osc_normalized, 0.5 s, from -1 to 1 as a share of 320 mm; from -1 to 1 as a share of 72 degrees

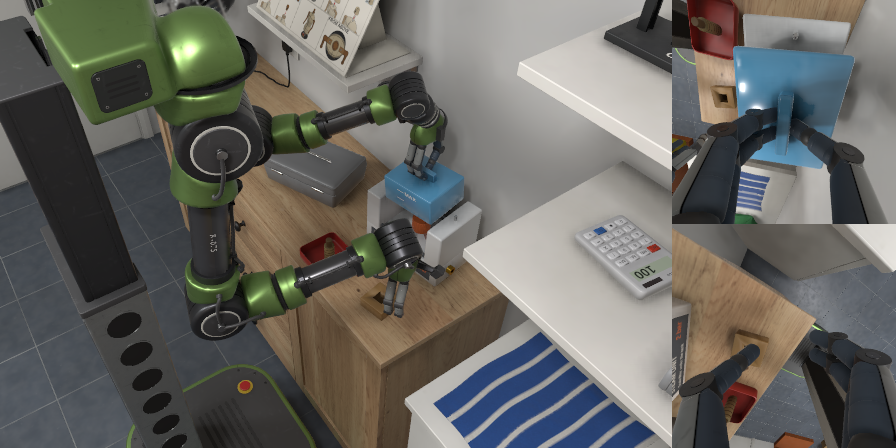R 405 -267 142, -6 -4 -100, -80 -60 7, 54, tips 0 -36 145, 12 36 146, -12 35 146. L 617 -73 262, -4 -5 -100, 99 15 -4, 7, tips 0 12 144, 12 -12 146, -12 -12 146. Base. Camera -162 -921 1232, 38 60 -71, 84 -55 -2

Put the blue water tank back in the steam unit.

[0.000, 0.000, 0.000, 0.000, 0.000, 0.000, 0.15, 0.000, 0.000, 0.000, 0.000, 0.000, 0.000, 0.000, 0.000, 0.000, 0.002, -0.021, -0.039, 0.036, 0.007, 0.000, 1.00, 0.000, 0.000, 0.000, 0.000, 0.000, 0.000, 0.000, 0.000, 0.000, 0.000, 0.000, 0.000]
